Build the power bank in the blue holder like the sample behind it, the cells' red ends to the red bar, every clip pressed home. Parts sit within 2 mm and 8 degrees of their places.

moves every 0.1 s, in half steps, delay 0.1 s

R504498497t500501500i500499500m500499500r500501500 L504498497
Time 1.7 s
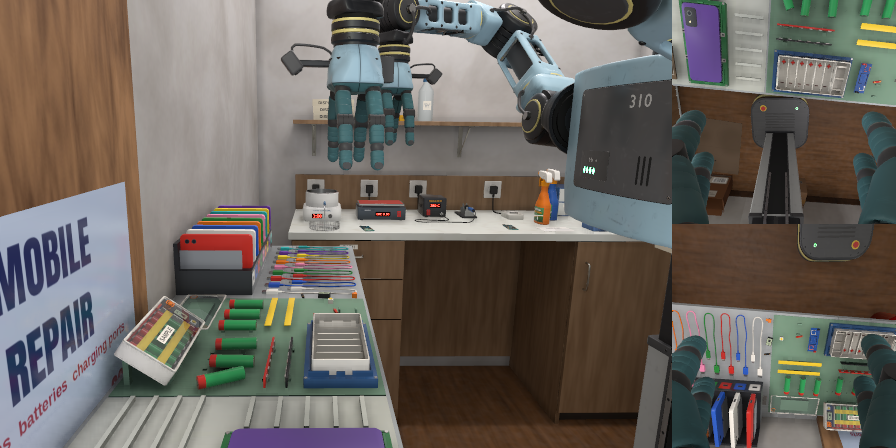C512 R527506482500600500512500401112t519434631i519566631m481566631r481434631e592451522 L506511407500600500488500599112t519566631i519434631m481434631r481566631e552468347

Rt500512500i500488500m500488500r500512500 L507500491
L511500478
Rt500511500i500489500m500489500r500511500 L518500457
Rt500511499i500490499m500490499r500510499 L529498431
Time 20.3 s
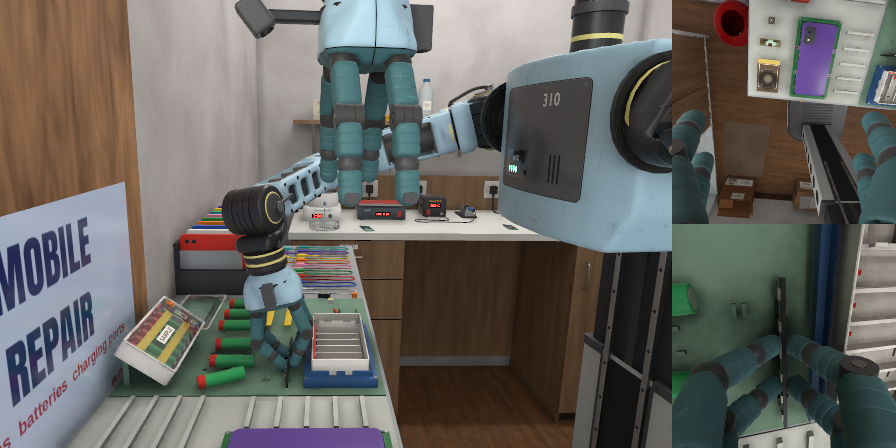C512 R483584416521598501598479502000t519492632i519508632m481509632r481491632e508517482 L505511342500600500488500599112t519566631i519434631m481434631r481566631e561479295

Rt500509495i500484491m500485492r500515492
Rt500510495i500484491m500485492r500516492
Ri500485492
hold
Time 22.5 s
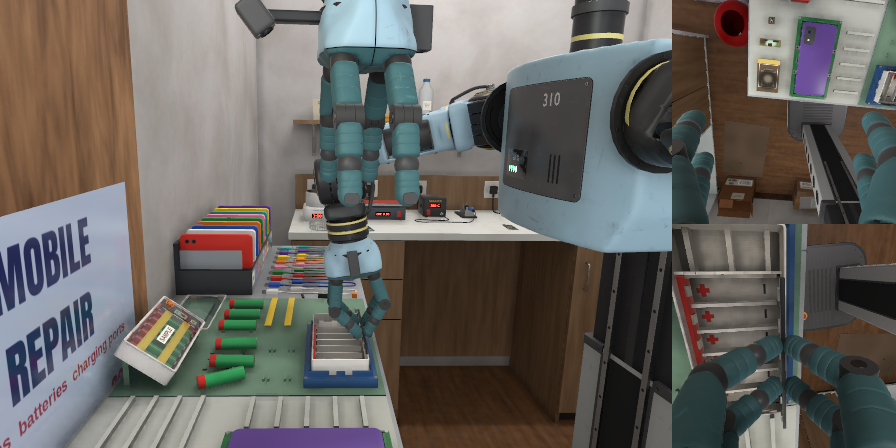C512 R511574420516599500599484503000t519492630i519507631m481507630r481492631e510513496 L505511342500600500488500599112t519566631i519434631m481434631r481566631e561478295

R500512502502502502500
R502512502
R504510501
R508508501
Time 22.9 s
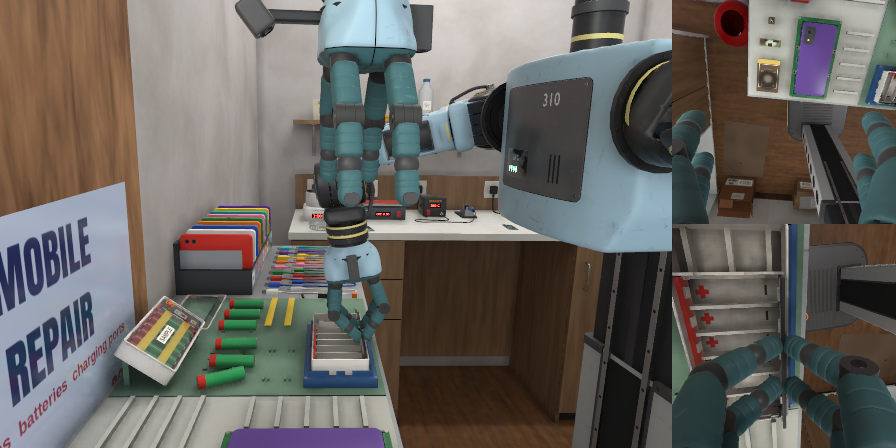C512 R511576420515599501599485502000t519492630i519507631m481507630r481492631e510514495 L505511342500600500488500599112t519566631i519434631m481434631r481566631e561478295

hold
Rt500507497i500489495m500490495r500512494
Rt500502499i500496498m500496498r500504498
Rt500499500i500501500m500501500r500499500
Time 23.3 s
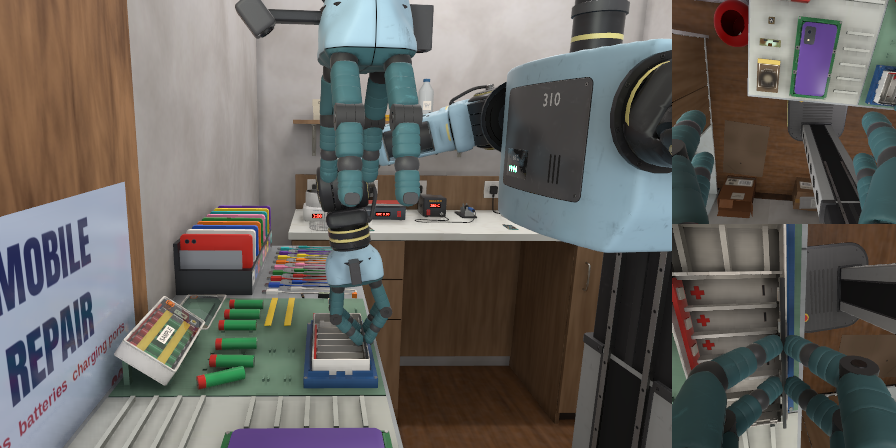C512 R511577420515599501599485502000t519492630i519507631m481507630r481492631e511514495 L505511342500600500488500599112t519566631i519434631m481434631r481566631e561478295

Rt500497500i500503500m500503500r500497500
Rt500496500i500504500m500504500r500496500
hold
Ri500504500m500503500r500497500
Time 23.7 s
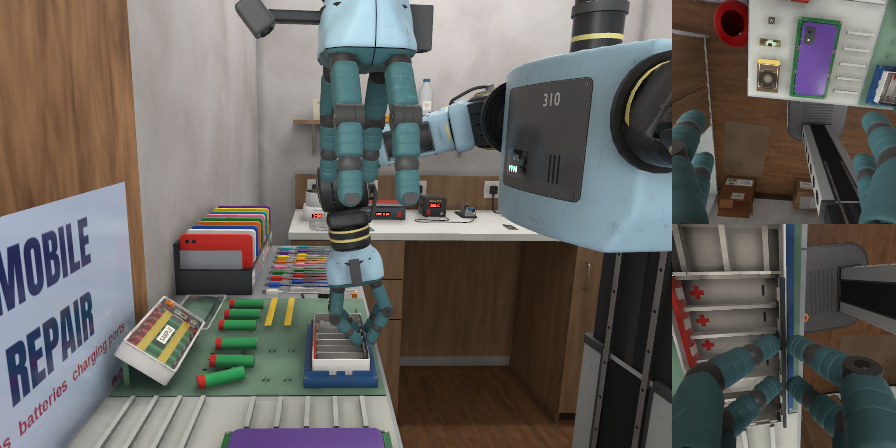C512 R511577420515599501599485502004t519489631i519510631m481510631r481489631e511514495 L505511342500600500488500599112t519566631i519434631m481434631r481566631e561478295

Rt500499500
Rt500499500m500502500
Rr500499500
hold
